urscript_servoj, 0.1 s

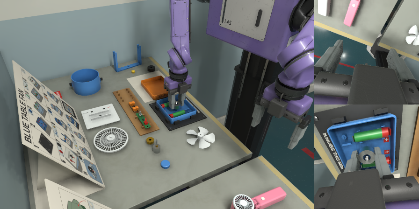R joints 131 -14 25 116 -30 -21 -12, 375 -64 44, 0 -1 -100, 98 -22 0, 33. L joints 163 17 -9 123 -10 -46 16, 410 334 207, 0 0 -100, 0 -100 0, 94. Torso joints 785. Base. Camera 950 517 668, -50 -61 -61, -77 63 0
servoj([2.2919, -0.2489, 0.4366, 2.0166, -0.5205, -0.3659, -0.2008]) # right
rq_move(166) # right
servoj([2.8533, 0.3013, -0.1566, 2.1478, -0.1735, -0.8042, 0.2723]) # left
rq_move(0) # left
set_torso([0.785])
set_base([0.000, 0.000, 0.0000])

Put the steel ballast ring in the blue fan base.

servoj([2.2755, -0.2593, 0.4267, 2.0102, -0.5279, -0.3489, -0.2026]) # right
rq_move(255) # right
set_base([0.000, 0.000, 0.0001])
